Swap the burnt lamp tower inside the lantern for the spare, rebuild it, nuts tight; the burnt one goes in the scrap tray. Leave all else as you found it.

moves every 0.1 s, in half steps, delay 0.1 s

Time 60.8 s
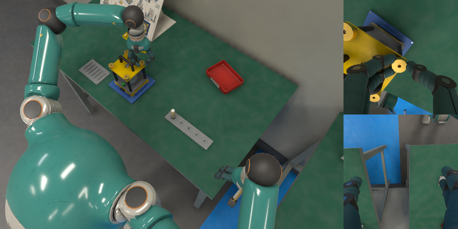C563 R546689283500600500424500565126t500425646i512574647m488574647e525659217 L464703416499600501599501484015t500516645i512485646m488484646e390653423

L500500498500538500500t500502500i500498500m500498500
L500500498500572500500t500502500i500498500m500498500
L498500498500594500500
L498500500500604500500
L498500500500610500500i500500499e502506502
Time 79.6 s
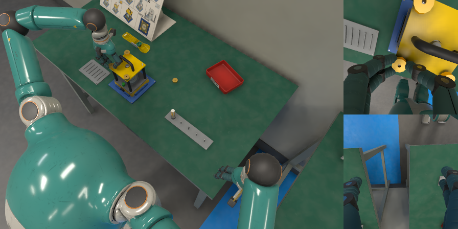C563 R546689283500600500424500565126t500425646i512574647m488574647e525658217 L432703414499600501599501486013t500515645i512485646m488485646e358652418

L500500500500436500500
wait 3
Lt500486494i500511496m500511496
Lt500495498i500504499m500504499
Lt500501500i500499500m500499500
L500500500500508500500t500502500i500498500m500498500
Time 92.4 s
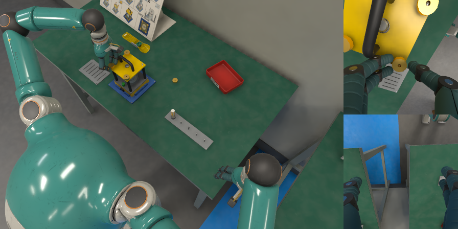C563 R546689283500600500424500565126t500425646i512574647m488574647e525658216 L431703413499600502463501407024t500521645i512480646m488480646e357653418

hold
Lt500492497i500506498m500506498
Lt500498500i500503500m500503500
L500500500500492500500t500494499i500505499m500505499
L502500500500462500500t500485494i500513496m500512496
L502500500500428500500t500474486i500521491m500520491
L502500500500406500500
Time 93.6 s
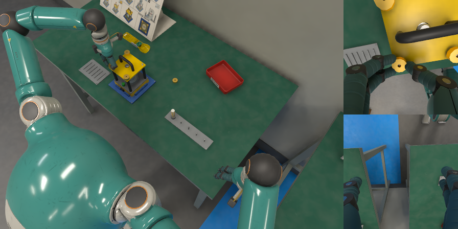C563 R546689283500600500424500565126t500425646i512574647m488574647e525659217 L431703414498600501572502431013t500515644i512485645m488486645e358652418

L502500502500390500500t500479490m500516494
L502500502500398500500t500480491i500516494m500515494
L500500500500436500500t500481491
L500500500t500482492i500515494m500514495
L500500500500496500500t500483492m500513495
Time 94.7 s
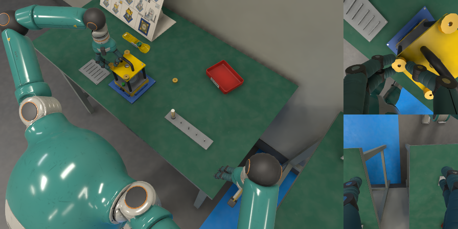C563 R546689283500600500424500565126t500425646i512574647m488574647e525658217 L432703414498600501600501502015t500517644i512483646m488484646e358651417

L500500498500572500500
L500500500500594500500e498500500
L500500500500606500500
L498500498500610500500
L498502498500610500500
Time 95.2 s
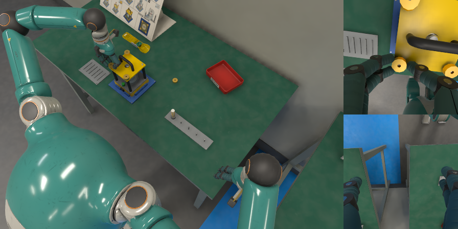C563 R546689283500600500424500565126t500425646i512574647m488574647e525659217 L431703413498600501559502419019t500518644i512481646m488482646e358652418

L498500500500608498500e496502499
L498500500500610500500
L498500500500610500500
L498500500500604500500
L500500500500562500500
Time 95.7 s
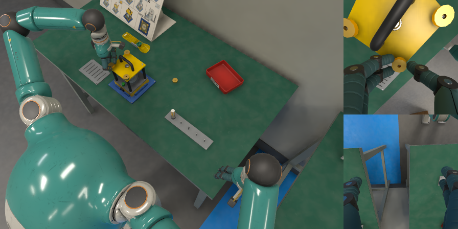C563 R546690283500600500424500565126t500425646i512574647m488574647e525658216 L431703413499600502472502404019t500518644i512481646m488482646e357654418

L500500500500522500500
hold
hold
Lt500503501i500503501m500498501
L500500500500498500500t500494499i500505499m500505499
Lt500488496i500509497m500510497
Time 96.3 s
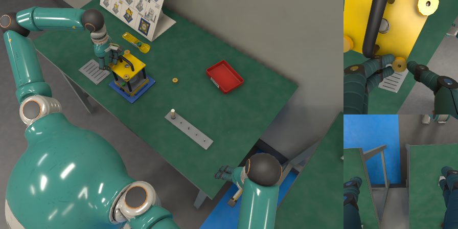C563 R546689283500600500424500565126t500425646i512574647m488574647e525658216 L431703413499600502463501407017t500518644i512483646m488482646e357654419

L500500500500492500500t500486495i500510496m500511496
L500500500500462500500t500486494i500511496m500512496e501492496
L502500500500428500500t500485493i500511495m500513495
L502498500500406500500t500484494i500512496m500513496
L502498500500396500500t500485494m500512496
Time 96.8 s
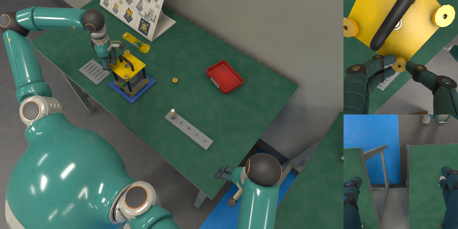C563 R546689283500600500424500565126t500425646i512574647m488574647e525659217 L431703413499600502509502400014t500516644i512485645m488484645e357653418

L502500500500392500500e503490496
L502500502500390500500t500484493i500512495m500513495
L502500502498390500500
L502500502498390500500t500486494i500511496m500512496
L500500502500388500500t500487494i500510496m500511496e499492496
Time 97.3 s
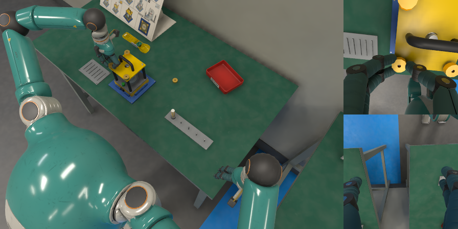C563 R546689283500600500424500565126t500425646i512574647m488574647e525659217 L432703414499600500590501456013t500516644i512485646m488484646e358652418

L500500502500398500500t500488495i500509497m500510497
L500500500500436500500
L500500500i500508497
hold
L500500500500500500500t500489496m500509497
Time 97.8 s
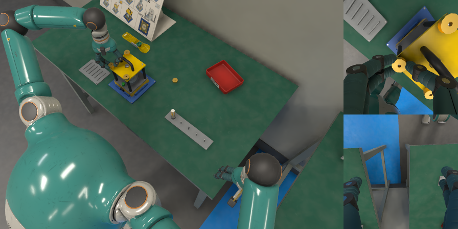C563 R546689283500600500424500565126t500425646i512574647m488574647e525659217 L432703414499600501600501505014t500516645i512485646m488484646e357651417

Lt500492497i500506498m500507498
Lt500497499i500502499m500502499
L500500500500508500500t500501500i500499500m500499500
L500500498500538500500t500502500i500498500m500498500
L500500498500570500500t500502500i500498500m500498500
L498500498500592500500
L498500498500604500500e498500500
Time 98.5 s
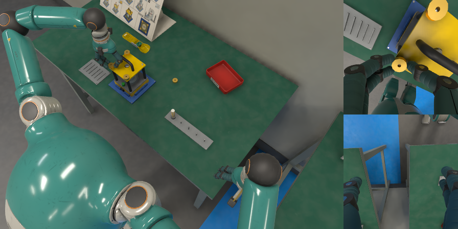C563 R546689283500600500424500565126t500425646i512574647m488574647e525659217 L431703414498600501587502450020t500519645i512481646m488481646e358652418

L500500500500608500500
L500500500500608498500i500499500m500499500
L498502500500608498500t500501500
L496500499502608500500e498502500
L498500500502608500500t500501500
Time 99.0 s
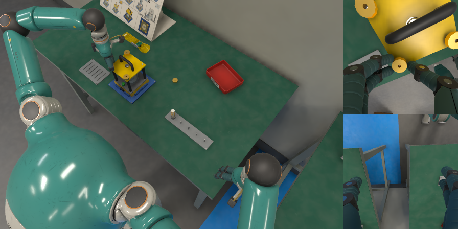C563 R546689283500600500424500565126t500425646i512574647m488574647e525659217 L431703414499600502513502401021t500519645i512481646m488481646e357653418

L498500500500602500500t500501500i500499500m500499500
L498500500500562500500t500502500
L500500500500522500500
hold
L500500500
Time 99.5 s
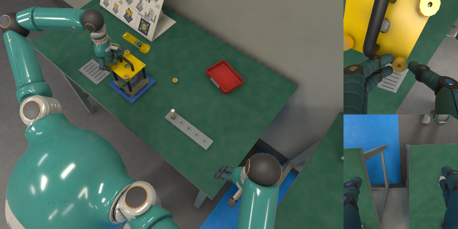C563 R546689283500600500424500565126t500425646i512574647m488574647e525659217 L431703413499600502465501406024t500522645i512480646m488480646e357654418

Lt500497500i500503500m500504500
Li500504500
L500500500500498500500
Li500502500
L500500500500492500500t500490496i500508497m500508497
L500500500500462500500t500486495i500511496m500511496
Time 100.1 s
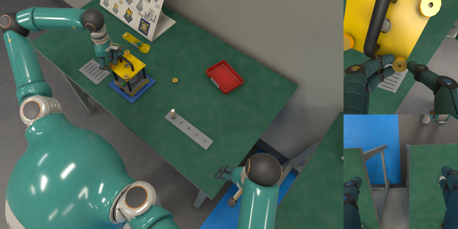C563 R546689283500600500424500565126t500425646i512574647m488574647e525659217 L431703413499600502468501405018t500518645i512483646m488483646e357654418

L500500500500430500500t500489496i500509497m500509497e501490496
L502500500500408500500t500488495i500510496m500509496
L502500500500396500500t500487494i500511496m500510496
L502500500498392500500t500487495
L502498500498392500500t500486494i500512496m500511496e501492496
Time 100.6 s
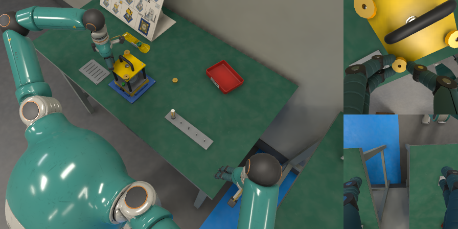C563 R546689283500600500424500565126t500425646i512574647m488574647e525659217 L431703414499600501549502413015t500516644i512484646m488485646e358653418

L502498500500390500500t500484493i500514495m500513495
L502498500500392500500t500482491i500515494m500514494
L500500502500392500500t500481491i500516494m500515494
L500500502500400500500e501492496
L500498502500436500500
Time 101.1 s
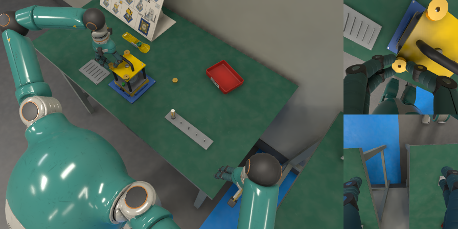C563 R546689283500600500424500565126t500425646i512574647m488574647e525659217 L431703414499600501600501500014t500516644i512485646m488485645e357651417

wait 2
L500500500500500500500t500482492i500514495m500514495
hold
Lt500487495i500510497m500510497
Lt500495499i500504499m500504499
L500500500500506500500t500501500i500499500m500499500
L500500500500538500500t500502500i500498500m500498500
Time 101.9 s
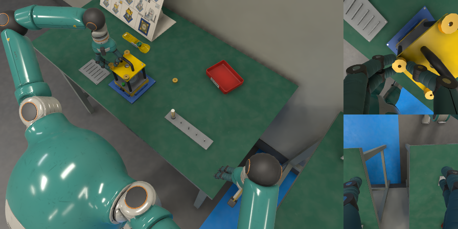C563 R546689283500600500424500565126t500425646i512574647m488574647e525659217 L431703414499600501600501503016t500517645i512484646m488485646e357651417

L500500498500572500500
L500500498500592500500
L498500500500602500500e500504502
L498500500500608500500m500500499
L498500498500608500500
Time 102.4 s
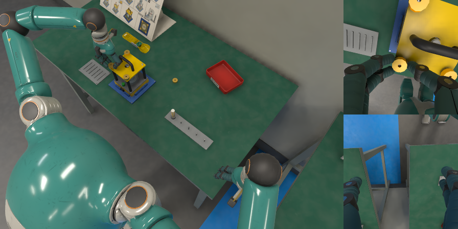C563 R546689283500600500424500565126t500425646i512574647m488574647e525658217 L431703414499600501568502427019t500519644i512482646m488483646e358652418

L498502498500610500500e498502500
L498500500500608500500t500499499
L498498500500608498500
L498500500500602498500i500501499
L500500500500564500500t500499500
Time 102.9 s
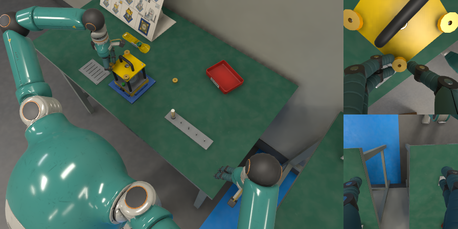C563 R546689283500600500424500565126t500425646i512574647m488574647e525659217 L431703413499600501474501403019t500518644i512482646m488483645e357654418

L500500500
hold
L500500500500500500500
hold
Lt500503501i500502501m500497501
Lt500493498i500505499m500505499
Lt500486495i500511497m500511497
L500502500t500487495i500509496m500510497
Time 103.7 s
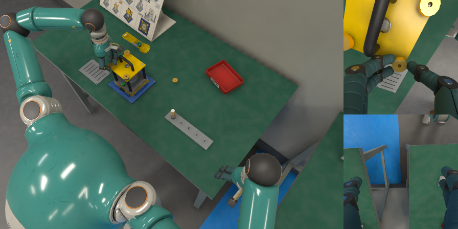C563 R546689283500600500424500565126t500425646i512574647m488574647e525659217 L431703413499600501465501406015t500516644i512484646m488484645e357654418

L500502500500492500500t500488495i500510496m500510497
L500500500500462500500t500486494i500511495m500511496e501490496
L502500500500430500500t500483493i500513495m500513495
L502500500500408500500t500484493m500512496
L502500502500396500500
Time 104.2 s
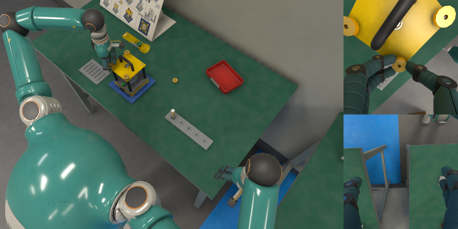C563 R546689283500600500424500565126t500425646i512574647m488574647e525658217 L431703413499600501511502401013t500515644i512485645m488485645e357653418

L502500502500392500500t500485494i500512496
L502500502500392500500e501490496
L502500502500392500500t500482492i500514495m500513495
L502500502500390500500t500480491i500515494m500514494
L500500502500392500500
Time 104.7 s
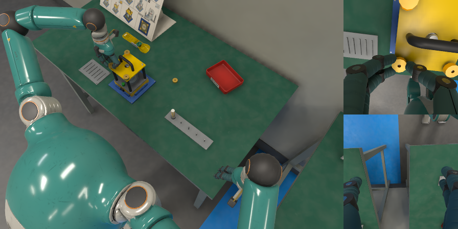C563 R546689283500600500424500565126t500425646i512574647m488574647e525658217 L431703414499600501590502457013t500515644i512485645m488485645e358652418

L500500502500398500500t500482492i500514495m500513495e499494496
L500500502498436500500t500483492i500513495
L500500500500478500500m500512495
Lt500489496i500509497m500508497
Lt500490497i500508498m500507498
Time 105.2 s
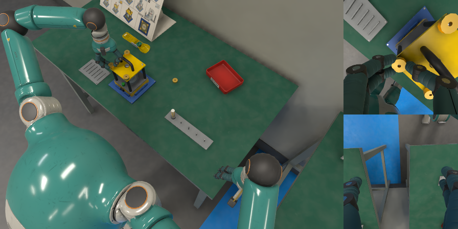C563 R546689283500600500424500565126t500425646i512574647m488574647e525659217 L432703414499600501600501505014t500516644i512485646m488485646e357651417

Lt500493497i500506498m500505498
Lt500497499i500502499m500502499
L500502500498508500500t500500499i500499500m500499500
L500502500500538500500t500502500i500498500m500498500
L498500500500570500500
L498500500500592500500
L500502498500602500500e500498500
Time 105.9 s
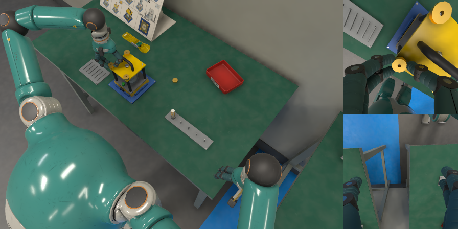C563 R546689283500600500424500565126t500425646i512574647m488574647e525659217 L431703414499600501591501459019t500519645i512482646m488482646e358652418

L498502498500606500500
L498500498500606500500
L498500500500606500500
L498500500500608500500
L498500500500606500500t500499499e494500499
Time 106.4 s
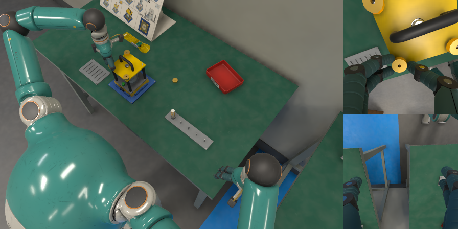C563 R546690283500600500424500565126t500425646i512574647m488574647e525659217 L431703413499600501514501401019t500519644i512482646m488482646e358653418

L498500500500598500500i500501499
L500498500500562498500
L500500500500522500500
L500500500500504500500t500499500m500501500
hold
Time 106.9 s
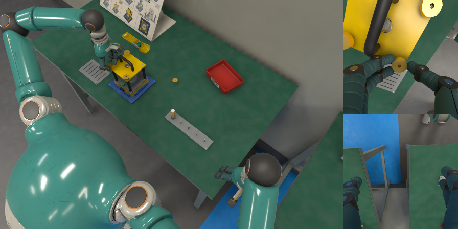C563 R546689283500600500424500565126t500425646i512574647m488574647e525658217 L431703413499600502467501406019t500518644i512482645m488482646e357653418

Lt500501501i500500501m500500501
Lt500495499i500504499m500504499
L500500502500498500500t500490497i500508498m500508498
Lt500489496i500509497m500509497
L500500500500492500500t500486494i500510496m500511496
L500500500500462500500t500484493i500512496m500512496
L500500500500430500500t500484493m500513495
